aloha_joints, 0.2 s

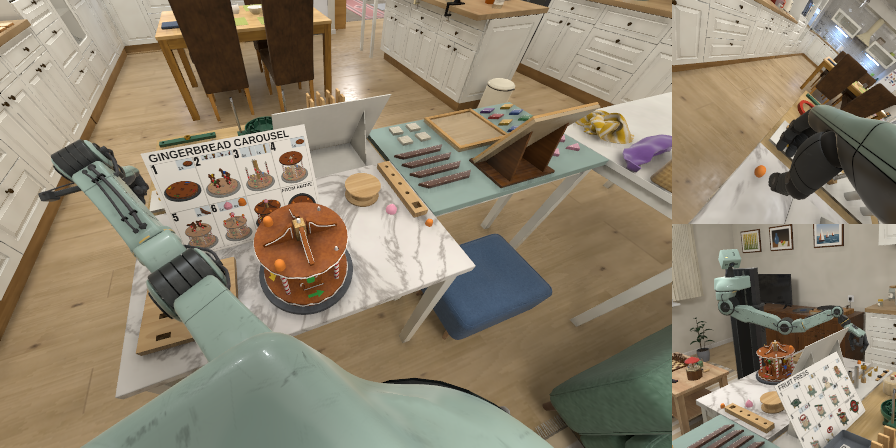R joints -103 64 48 -12 -77 19, -83 820 102, -1 0 -100, 12 99 0, 38, tips 19 28 149, 31 85 150, 8 85 150, -14 49 80. Torso joints 449. Base. Head 54 50. Camera 75 63 645, 38 52 -77, 81 -59 0
[-1.793, 1.118, 0.835, -0.203, -1.337, 0.327, 0.33, 0.019, 0.028, 0.149, 0.031, 0.085, 0.150, 0.008, 0.085, 0.150, -0.014, 0.049, 0.080, 0.449, 0.000, 0.000, 0.000, 0.938, 0.874]

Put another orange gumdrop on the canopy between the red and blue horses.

[-1.794, 1.118, 0.832, -0.204, -1.337, 0.329, 0.34, 0.019, 0.028, 0.149, 0.031, 0.085, 0.150, 0.009, 0.085, 0.150, -0.014, 0.049, 0.080, 0.444, 0.000, 0.000, 0.000, 0.938, 0.873]
